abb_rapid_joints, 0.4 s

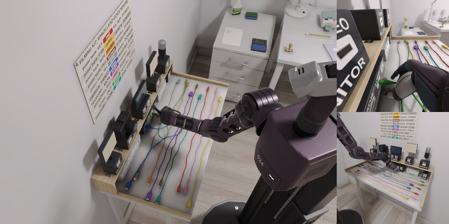R joints 3 20 46 61 -30 -52 129, 265 -625 821, 46 -44 -77, -81 -57 -16, 16, tips 14 19 105, 13 60 105, 6 37 62, -8 34 54, -18 32 49. Torso joints 824. Base. Camera 555 289 2048, -22 -58 -78, -93 36 0
MoveAbsJ [2.9,19.7,46.3,60.6,-29.8,-52.3,128.5], vmax, fine, tool0;
g_MoveTo 16.3;
Set_thumb [14.1,19.3,104.7];
Set_index [12.8,59.6,104.6];
Set_middle [5.6,36.7,61.7];
Set_ring [-7.9,34.1,54.5];
Set_little [-17.6,32.3,48.8];
Set_torso [823.6];
Set_base [0.0,0.0,0.0];

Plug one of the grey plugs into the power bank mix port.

MoveAbsJ [-1.1,16.8,47.5,71.5,-26.7,-57.6,123.9], vmax, fine, tool0;
g_MoveTo 12.0;
Set_thumb [12.5,21.6,104.7];
Set_index [12.8,56.7,105.2];
Set_middle [5.6,36.8,61.9];
Set_ring [-7.9,33.9,55.8];
Set_little [-17.6,32.3,49.7];
Set_base [-0.1,0.1,0.0];
